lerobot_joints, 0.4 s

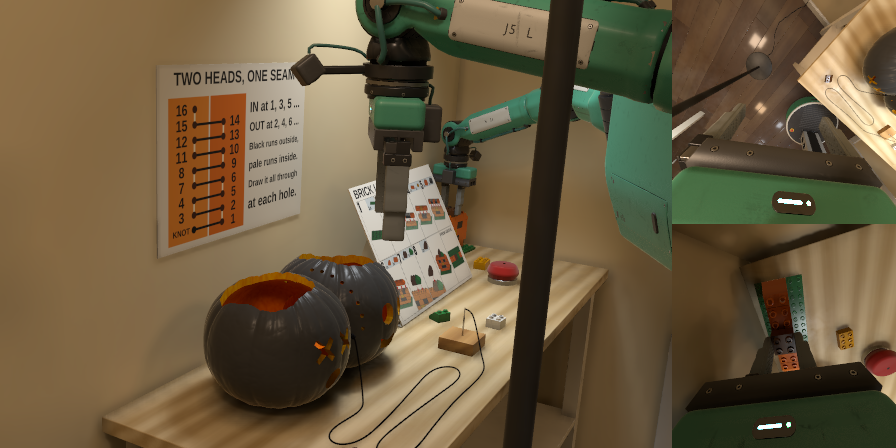R joints 72 94 -102 50 -68 67 -104, 280 -923 880, 1 0 -100, -82 57 -1, 30. L joints 119 63 -106 97 104 -99 33, 566 418 1163, 0 0 -100, 0 -100 0, 110. Torso joints 662. Base. Camera 636 1219 1345, -2 -97 -24, -100 1 5
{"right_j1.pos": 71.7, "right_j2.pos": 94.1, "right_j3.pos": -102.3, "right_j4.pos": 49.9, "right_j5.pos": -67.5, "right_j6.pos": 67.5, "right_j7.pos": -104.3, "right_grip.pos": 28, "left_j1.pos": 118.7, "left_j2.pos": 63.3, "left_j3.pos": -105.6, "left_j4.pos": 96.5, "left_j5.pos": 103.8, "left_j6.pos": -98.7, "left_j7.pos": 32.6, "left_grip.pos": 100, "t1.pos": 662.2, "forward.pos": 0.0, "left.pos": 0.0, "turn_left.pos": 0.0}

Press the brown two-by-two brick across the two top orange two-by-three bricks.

{"right_j1.pos": 71.7, "right_j2.pos": 94.0, "right_j3.pos": -102.3, "right_j4.pos": 49.8, "right_j5.pos": -67.5, "right_j6.pos": 67.5, "right_j7.pos": -104.3, "right_grip.pos": 45, "left_j1.pos": 118.7, "left_j2.pos": 63.3, "left_j3.pos": -105.6, "left_j4.pos": 96.6, "left_j5.pos": 103.8, "left_j6.pos": -98.7, "left_j7.pos": 32.6, "left_grip.pos": 100, "t1.pos": 662.5, "forward.pos": 0.0, "left.pos": 0.0, "turn_left.pos": 0.0}
